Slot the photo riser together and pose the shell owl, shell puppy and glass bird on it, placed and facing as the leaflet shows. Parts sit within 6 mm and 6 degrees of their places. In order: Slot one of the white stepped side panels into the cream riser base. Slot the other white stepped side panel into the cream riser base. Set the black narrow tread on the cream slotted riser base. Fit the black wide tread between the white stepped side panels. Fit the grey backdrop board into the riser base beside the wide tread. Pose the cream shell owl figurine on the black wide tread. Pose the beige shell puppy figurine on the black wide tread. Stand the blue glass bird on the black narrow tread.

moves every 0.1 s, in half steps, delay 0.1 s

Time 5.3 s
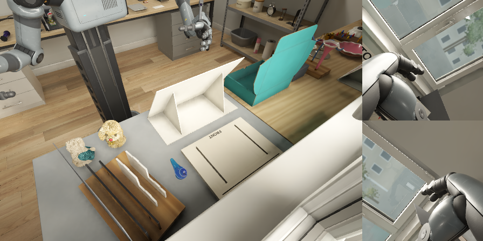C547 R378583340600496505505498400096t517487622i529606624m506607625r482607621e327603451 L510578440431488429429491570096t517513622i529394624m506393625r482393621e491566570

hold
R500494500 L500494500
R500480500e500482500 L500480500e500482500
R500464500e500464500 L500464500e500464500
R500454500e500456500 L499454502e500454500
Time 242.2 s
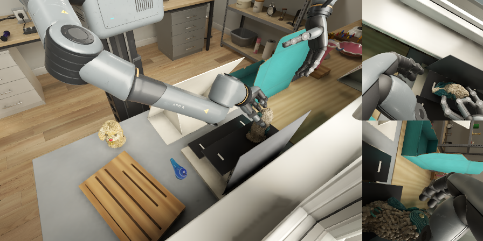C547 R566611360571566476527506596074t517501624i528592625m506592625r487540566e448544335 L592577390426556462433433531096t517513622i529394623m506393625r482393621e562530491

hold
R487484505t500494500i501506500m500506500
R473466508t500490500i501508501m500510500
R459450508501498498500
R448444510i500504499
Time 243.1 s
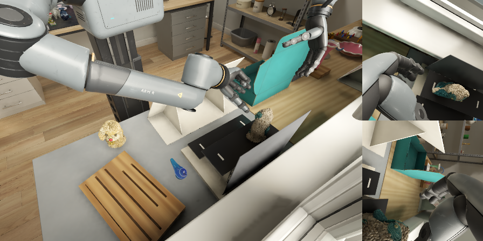C547 R544592363578561483519502598092t517492623i528598626m506602625r487540567e424535324 L593577390426556462433433531096t517513622i529394623m506393625r482393621e562530491

R399464491503482479500
R399466491501480477500
R399470491501478477500
R398474488499478478500
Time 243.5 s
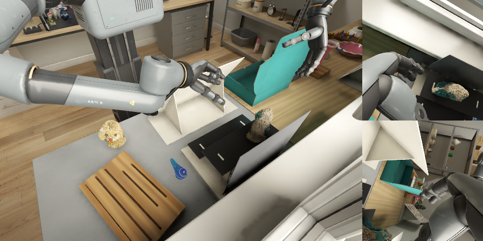C547 R522584362588547496505499600092t517492623i528598626m506602625r487540567e397542325 L592577390426556462433433531096t517513622i529394623m506393625r482393621e562530491

R398484488498478480500
R396494489496476483500e408482530
R395504491492474488500
R396512494491472492500
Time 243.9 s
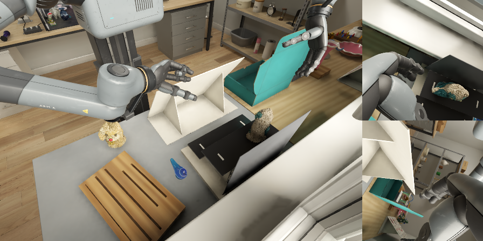C547 R500582361592537510487504599092t517492623i528598626m506602625r487540567e376538332 L592576390426556462433433531096t517513622i529394623m506393625r482393621e562530491

R399524495490470498500
R401532496488470501500
R404538495488470503500
R406544496488470508500
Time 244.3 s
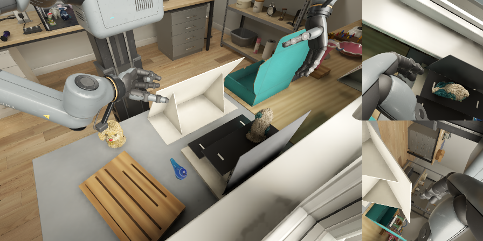C547 R478588362588538527466512593092t517492623i528598626m506602625r487540567e367529337 L592577390426556462433433531096t517513622i529394623m506393625r482393621e562530491

R408550497488468512500
R411554498487468514500
R415558500489468515500
R417560501488468517500
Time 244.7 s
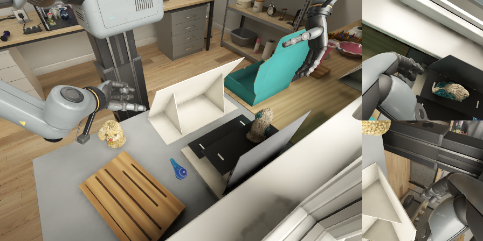C547 R458600362576549542444516581092t517492623i528598626m506602625r487540567e364526338 L592577390426556462433433531096t517513622i529394623m506393625r482393621e562530491

R419560501489468519500
R421562500489468519500
R423562501490470518500
R427558503492470518500
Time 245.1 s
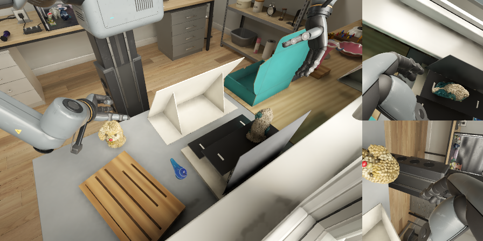C547 R440613363558562553425513565092t517492623i528598626m506602625r487540567e365528338 L592577390426556462433433531096t517513622i529394623m506393625r482393621e562530491

R433554503493472516500
R439550504494476515500
R448542504494480513500
R458536506495482511500
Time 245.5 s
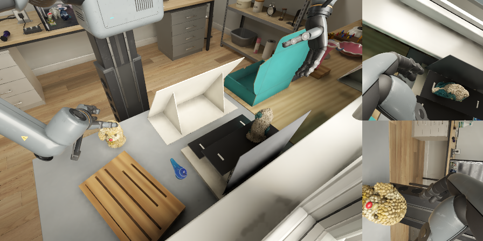C547 R427624365540570559414507550092t517492623i528598626m506602625r487540567e366531338 L592577390426556462433433531096t517513622i529394623m506393625r482393621e562530491

R474532508499486508500
R489528510499492506500
R497516507
R499504502
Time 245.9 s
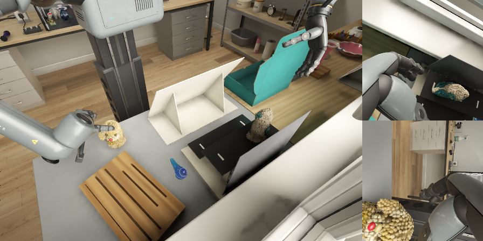C547 R423630366533572561410504544092t517492623i528597626m506602625r487540567e367535337 L592577390426556462433433531096t517513622i529394623m506393625r482393621e562530491

hold
hold
R507516503499500497500
R514532508
R518540514498498499500
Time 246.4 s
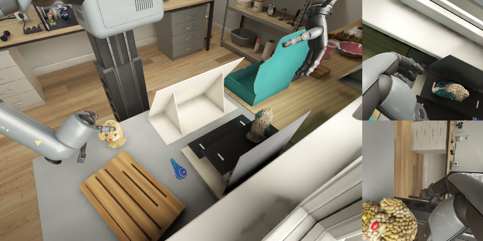C547 R424632367534572561410505544092t517492623i528597626m506602625r487540567e368537337 L592576390426556462433433531096t517513622i529394623m506393625r482393621e562530491

R519542517498498499500
R515540520
R511532520
R508524517
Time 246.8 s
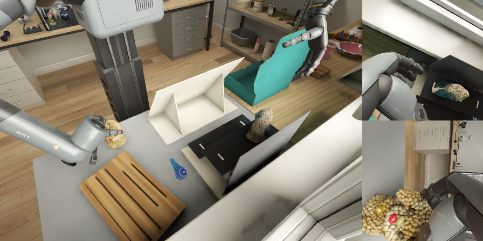C547 R428642371533572561410505543092t517492623i528597626m506602625r487540567e372546336 L592577390426556462433433531096t517513622i529394623m506393625r482393621e562530491

R505520513498500499500e510510498
hold
R502502501
hold
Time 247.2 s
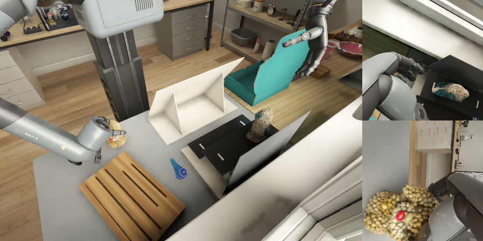C547 R428644373534572561410506543092t517491623i528597626m506602625r487540567e373548336 L592576390426556462433433531096t517513622i529394623m506393625r482393621e562530491

hold
hold
hold
hold
Rt500506501i500500499m500496500
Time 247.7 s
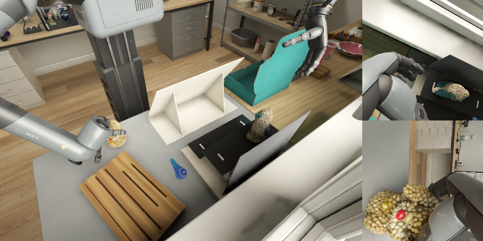C547 R429644373534572560410506543092t517491623i528598626m506602625r487540567e373548336 L592577390426556462433433531096t517513622i529394623m506393625r482393621e562530491

Ri500500499
Rt500505500i500503499m500496500
Rt500499500i501507498m500496500
Rm500496500
Rm500496500
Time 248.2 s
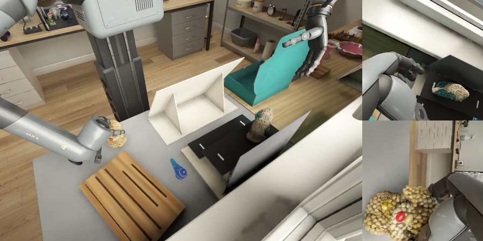C547 R429644373534572560410506543085t517495624i528597626m506596625r487540566e373548336 L592577390426556462433433531096t517513622i529394623m506393625r482393621e562530491

Rm500496500
Rt500501500m500495500
Rt500501500m500495500
Rt500500499m500495500
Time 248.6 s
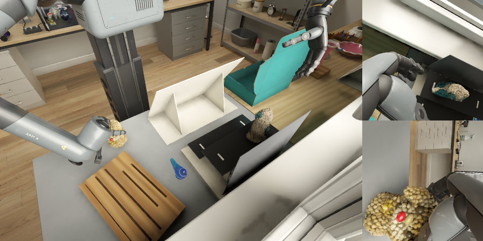C547 R429644373534572560410506543085t517494624i528599626m506592625r487540567e374548336 L592577390426556462433433531096t517513622i529394623m506393625r482393621e562530491

Rt500499500m500495500
Rm500495500
Rm500495499
Rt500502500m500495499
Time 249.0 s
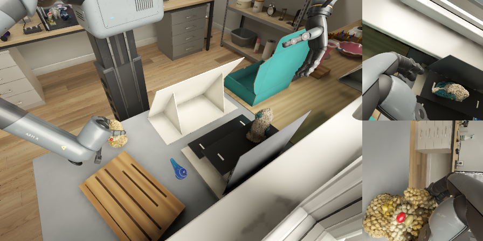C547 R429644373534572561410506543084t517492623i528599626m506585625r487540567e373548336 L592577390426556462433433531096t517513622i529394623m506393625r482393621e562530491

Rt500501500m500495500
Rt500509502i500499500m500497500r500500499
Rt500518503i500495501m500493499r500500497
Rt500527503i500491502m500490498
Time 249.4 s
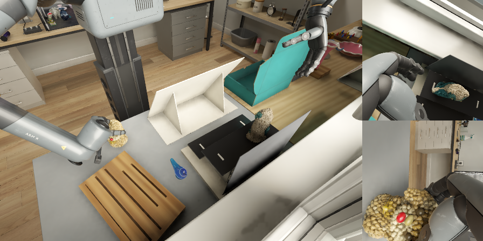C547 R429644373534572561410506543078t517495624i528597626m506582625r487540566e373548336 L592577390426556462433433531096t517513622i529394623m506393625r482393621e562530491

R499496502t500522502m500488497r500500497
R499486502t501520501i500495500m500485496r500500497
R500476500t501518501r500500497
R501468498r500500497
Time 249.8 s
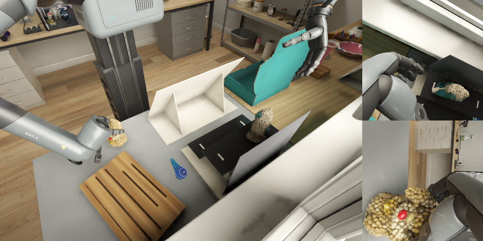C547 R429643373534572560410506543070t517501625i528593627m506583625r487540562e373546336 L592577390426556462433433531096t517513622i529394623m506393625r482393621e562530491

R500472500r500500497
R500484500
Rm500486497r500501498
hold
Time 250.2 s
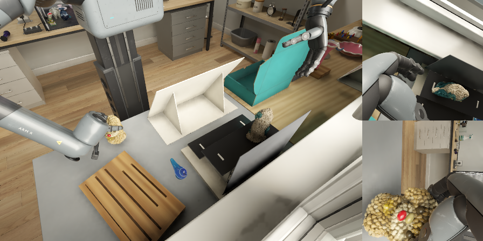C547 R429638373534572560410506543070t517500625i528592627m506582625r487540559e372544336 L592577390426556462433433531096t517513622i529394623m506393625r482393621e562530491

hold
R500478500r500501499
R503456499500502500500
R512450492500510500500
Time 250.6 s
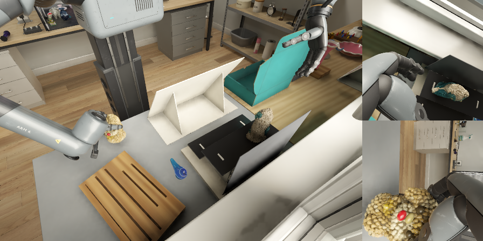C547 R429635373534572560410506543070t517500625i528592627m506582625r487542558e371543336 L592577390426556462433433531096t517513622i529394623m506393625r482393621e562530491

R524452484501520498500
R537458475502528496500
R543468471502534496500
R546474470501536498500t499518501i500497500r500501499
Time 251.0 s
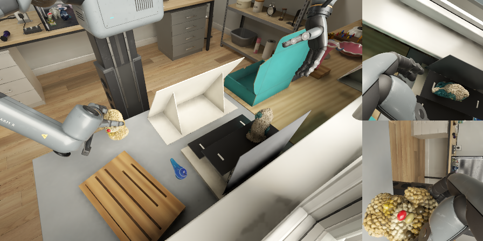C547 R437625367546571553421507560070t517500625i528592627m506582625r487542557e368535336 L592577390426556462433433531096t517513622i529394623m506393625r482393621e562530491

R546476470499536497500
R546478470499536497500
R548478471500536496500
R548480471502538496500
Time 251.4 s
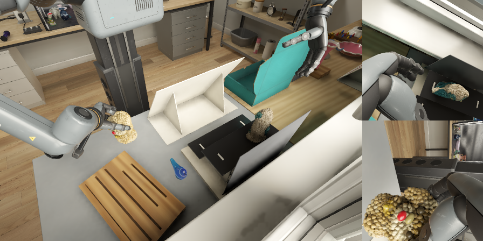C547 R446621361558571540437508577070t516500625i528592627m506582625r486543556e367533337 L592577390426556462433433531096t517513622i529394623m506393625r482393621e562530491

R548480471502538496500
R545482472502536496500
R547482473500536496500
R547482473500536496500
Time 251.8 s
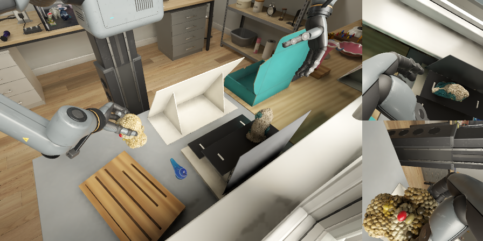C547 R457616354569569523462508592070t516500625i528592627m506582625r486543556e366532338 L592577390426556462433433531096t517513622i529394623m506393625r482393621e562530491

R549482473502536496500
R549482473502536496500
R548484475501536498500
R546484479501536498500
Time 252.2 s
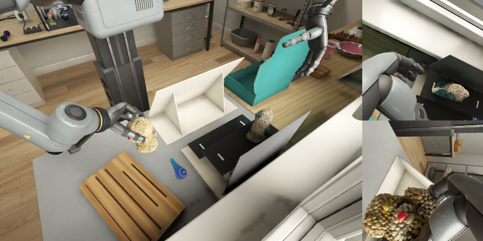C547 R469613346574567501492508599070t516500625i528592627m506582625r486543556e365533338 L592577390426556462433433531096t517513622i529394623m506393625r482393621e562530491

R547484481502536496500
R549484482503536497500
R548486484503536497500
R549486487501536498500
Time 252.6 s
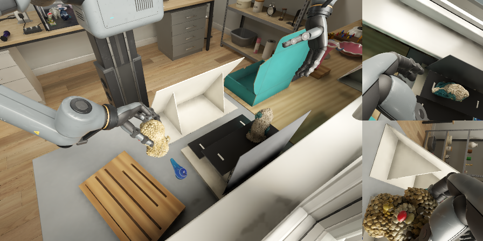C547 R479610342573566484516506599070t516500625i528592627m506582625r486543556e366534338 L592577390426556462433433531096t517513622i529394623m506393625r482393621e562530491

R549486487501536498500
R549486489501536498500
R547490492503536499500
R548488495503536499500
